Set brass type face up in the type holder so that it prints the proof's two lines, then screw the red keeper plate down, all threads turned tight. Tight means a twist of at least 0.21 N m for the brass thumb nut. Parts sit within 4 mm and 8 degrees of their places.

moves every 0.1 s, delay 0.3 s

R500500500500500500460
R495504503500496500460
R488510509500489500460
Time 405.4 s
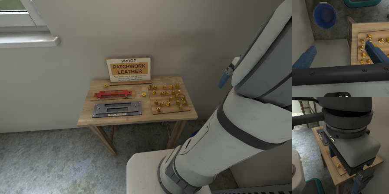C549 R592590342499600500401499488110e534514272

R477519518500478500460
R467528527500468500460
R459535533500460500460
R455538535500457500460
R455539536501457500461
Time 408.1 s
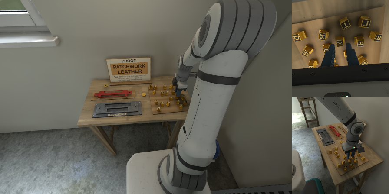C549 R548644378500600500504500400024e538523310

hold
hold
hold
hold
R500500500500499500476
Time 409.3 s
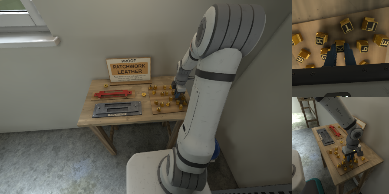C549 R548650378500600500505500400015e538525313

R500480500
R500476499
R494476499500506501500
R482478497500515501500
R467483495500526500500
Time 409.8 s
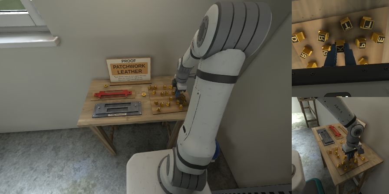C549 R548642378500600500504500400015e537522309

R454491493500535500500
R448498492500541501500
R446501491500544501500
R445501491500544501500
R444500491500544501500
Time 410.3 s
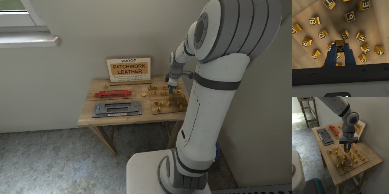C549 R531636375500600500460500409015e531520302

R444501491500545501500
R444500491500545501500
R445500491500545501500
R445500491500544502500
R445501491500544502500
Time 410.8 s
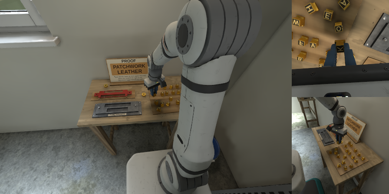C549 R504637371501600500407501462015e522519301

R444501491500545501500
R444501491499545501500
R444500491500545501500
R445500491500544501500
R445500491500545501500
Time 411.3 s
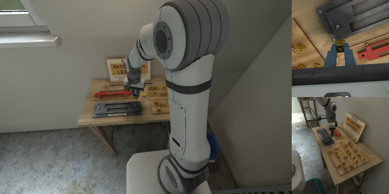C549 R474637365501600500410501544015e512521302

R445501492500545501500
R446501492500544501500
R450503492500540501500
R457508493500534501500
R469514495500523501500
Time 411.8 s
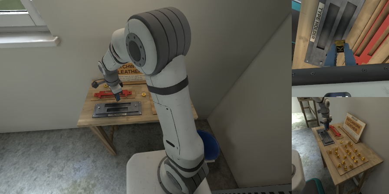C549 R447637361501600500465500594015e500526304

R481520497500512501500
R492517499
R498509500
hold
hold
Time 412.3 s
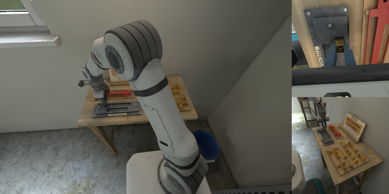C549 R435644359500600500492500600015e490531307

hold
R502503499
R503505498
R502507498500499500500
R500506499
R499508500
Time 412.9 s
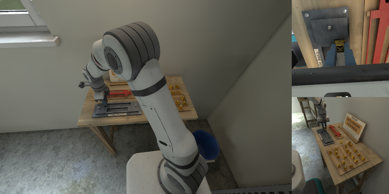C549 R436646359500600500492500600015e490531308

R498508500
R498506500
hold
hold
R498500500500500500510
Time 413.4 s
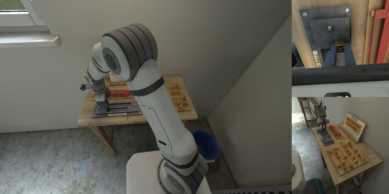C549 R436650359500600500491500600015e488533309

R498500500500500500509
hold
R499500500500500501500
R501497500
R501488500
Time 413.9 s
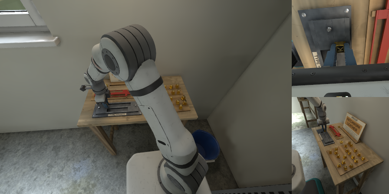C549 R435650359501600500491500600024e488533309

R502478501
R515475504500501500500
R532478507500502500500
R550487511500504500500
R561495514500505500500
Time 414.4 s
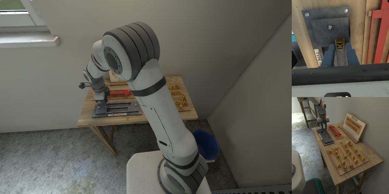C549 R439642360500600500492500600024e492530307

R567501516500506499500
R568501516500506499500
R568501516500505499500
R568501516500505500500
R568501517500505500500
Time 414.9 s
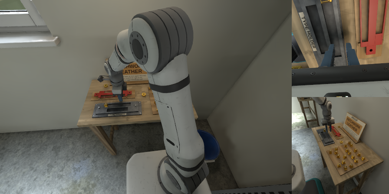C549 R470640367500600500501500600024e507524305

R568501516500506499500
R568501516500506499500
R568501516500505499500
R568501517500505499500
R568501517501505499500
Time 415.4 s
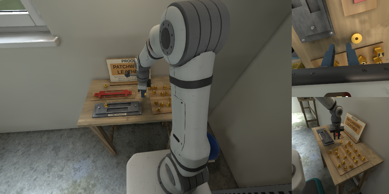C549 R500641374499600500510500600024e520522306

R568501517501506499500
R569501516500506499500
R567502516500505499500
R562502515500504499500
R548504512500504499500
